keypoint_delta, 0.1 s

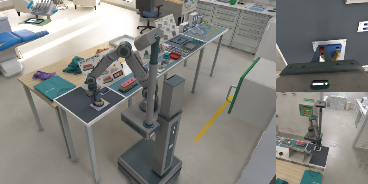R -333 1139 1383, 0 100 0, 64 0 77, 14. Base. Camera 1179, 2 60 80, 100 -3 0

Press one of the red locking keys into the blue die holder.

R500506500509499510491499489 B500500500
